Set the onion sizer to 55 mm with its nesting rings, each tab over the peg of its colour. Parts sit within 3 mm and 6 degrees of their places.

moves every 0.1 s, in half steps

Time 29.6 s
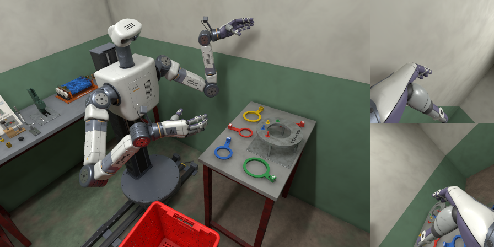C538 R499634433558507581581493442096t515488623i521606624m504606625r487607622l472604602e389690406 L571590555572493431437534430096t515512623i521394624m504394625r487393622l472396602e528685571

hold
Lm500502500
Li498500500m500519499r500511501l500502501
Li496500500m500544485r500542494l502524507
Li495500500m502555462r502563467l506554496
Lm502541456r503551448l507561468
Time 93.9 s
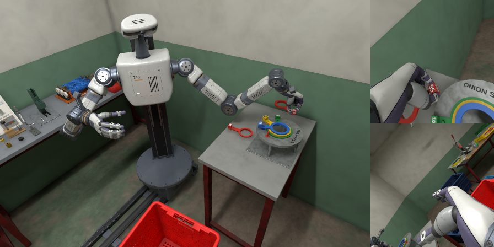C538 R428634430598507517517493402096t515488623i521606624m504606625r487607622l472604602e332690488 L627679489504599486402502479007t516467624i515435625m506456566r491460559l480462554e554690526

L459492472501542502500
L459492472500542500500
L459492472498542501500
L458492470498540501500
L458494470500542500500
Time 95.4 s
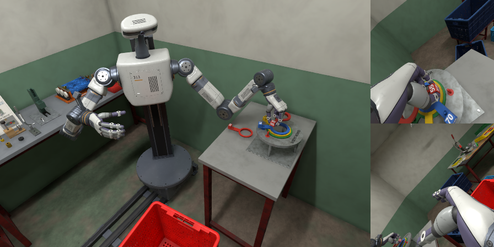C538 R428634430598507517517493402096t515488623i521606624m504606625r487607622l472604602e332690488 L594679467491599490434502575007t516467624i515435625m506456566r491460559l480462554e548696524

L458510470500540500500e503502510
L461512475500536500500e511500522
L468516480500528500500e512500531
L476518483498520501500e512500534
L487512490498512501500
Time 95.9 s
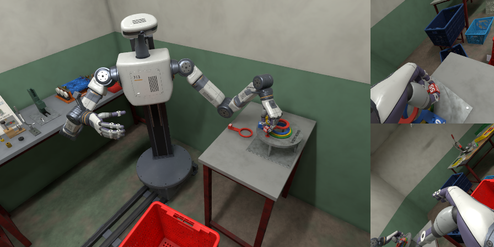C538 R428634430598507517517493402096t515488623i521606624m504606625r487607622l472604602e332690488 L586682462488599492455502589007t516467624i515435625m506456566r491460559l480462554e550696529

hold
L500500500500500500500
hold
hold
L501500502498500501500
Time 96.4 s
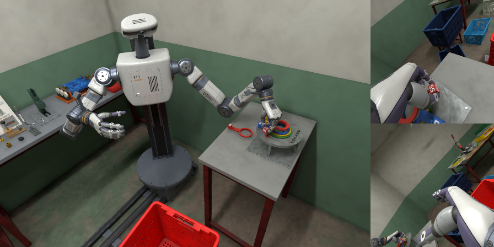C538 R428634430598507517517493402096t515488623i521606624m504606625r487607622l472604602e332690488 L586683462488599492455502589007t516467624i515435625m506456566r491460559l480462554e550696530

L503502503494500505500e500504510
L503504503491498508500e502506519
L503508503
L501510502498500501500e505502519
L500512500502500496500
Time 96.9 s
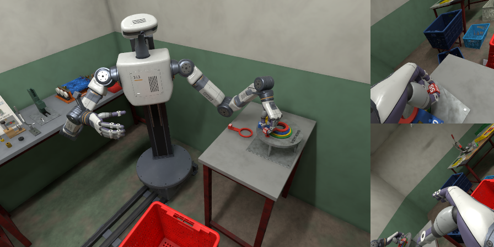C538 R428634430598507517517493402096t515488623i521606624m504606625r487607622l472604602e332690488 L586684462484598488455504589007t516467624i515435625m506456566r491460559l480462554e550698533

L499512498503500495500
L496510498504500492500
L497510500
L497510500503500495500
L499508498502500496500
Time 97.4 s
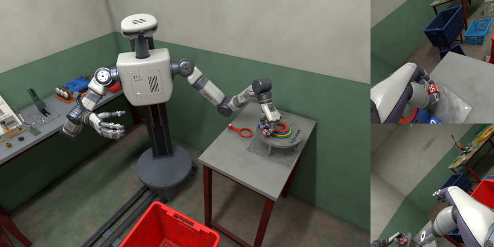C538 R428634430598507517517493402096t515488623i521606624m504606625r487607622l472604602e332690488 L586687462489599491455504589007t516467624i515435625m506456566r491460559l480462554e550698536

hold
L500500500
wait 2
Lt501484495i502517495l500501500
Lt501500500i500501500l500500501
Lt500502500i500498500l500499500
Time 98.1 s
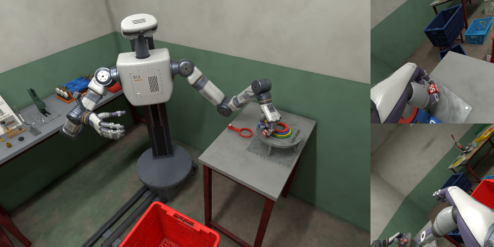C538 R428634430598507517517493402096t515488623i521606624m504606625r487607622l472604602e332690488 L586687462490599491455504589008t516468624i515434625m506456566r491460558l479462554e550699536

Lt500504500i500496500l500499500
Lt500513500i501490500m500500502r500500502l500500501
Lt499520500i500483500m500501505r500500504
Lt499515500i500489500m500500506r500501504l500500502
Li500496500m500500505r500500502
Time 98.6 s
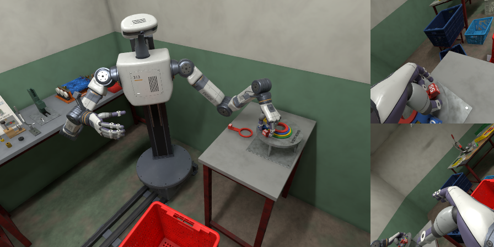C538 R428634430598507517517493402096t515488623i521606624m504606625r487607622l472604602e332690488 L586687462490599491455504589034t515486624i515418625m506457570r491460562l479462555e550699536

Lm500500504r500500502l500500502
Lr500500502
L499484498l501500502
L497456497r500500502
L494426492l500500501e544448497
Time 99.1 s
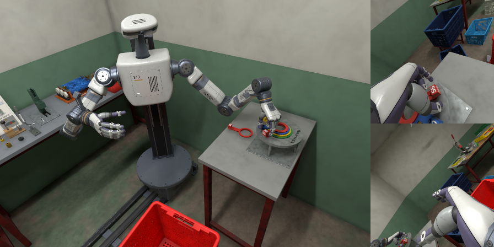C538 R428634430598507517517493402096t515488623i521606624m504606625r487607622l472604602e332690488 L586684462490599490455504589036t515488624i515419625m506457574r491461564l479462558e551697535

L486408486l500500501e567422515
L485402491r499499501e577404530
L488402504l500499501e571398540
L502414532e558408556
L519436562e538436569
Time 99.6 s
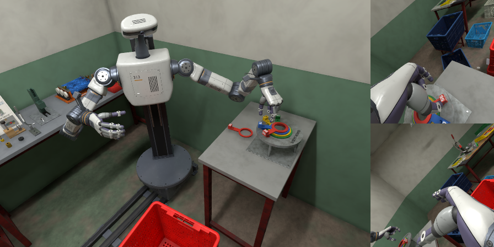C538 R428634430598507517517493402096t515488623i521606624m504606625r487607622l472604602e332690488 L584661462491599491455504589035t515488624i515419625m506457574r490460566l479461559e567675542

L533460584e520468572
L542476592e506490565
L548488590e500500557
L551492588e496504549
L550496583e497502547
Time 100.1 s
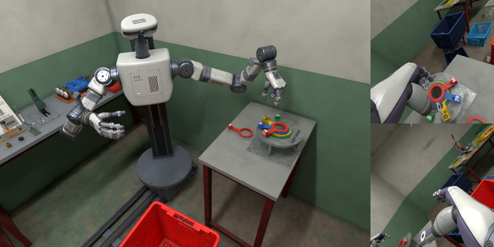C538 R428634430598507517517493402096t515488623i521606624m504606625r487607622l472604602e332690488 L593655483490599490455504589035t515488624i515419625m506457574r490460566l479461560e570672558

L544498573e496502539
L532500552e498498530
L517500525
hold
L500500500
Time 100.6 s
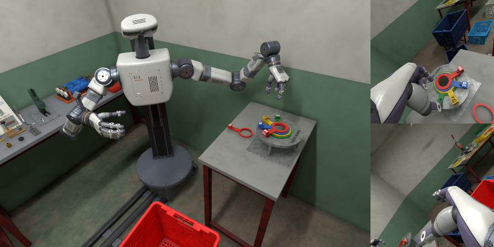C538 R428634430598507517517493402096t515488623i521606624m504606625r487607622l472604602e332690488 L600655494490599490455504589035t515488624i515419625m506457574r490460566l479461560e569672563

hold
hold
hold
hold
hold
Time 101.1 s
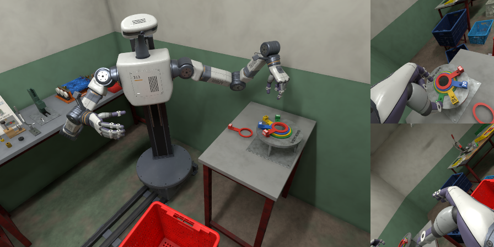C538 R428634430598507517517493402096t515488623i521606624m504606625r487607622l472604602e332690488 L600655494490599491455504589035t515488624i515419625m506457574r490460566l479461560e569672563

hold
hold
hold
hold
hold
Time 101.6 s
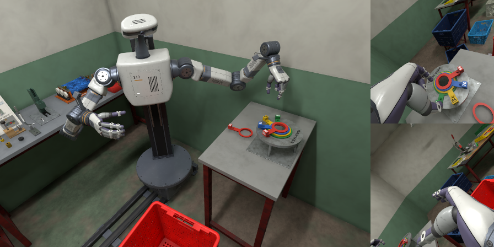C538 R428634430598507517517493402096t515488623i521606624m504606625r487607622l472604602e332690488 L600655494490599491455504589035t515488624i515419625m506457574r490460566l479461560e569672563

done
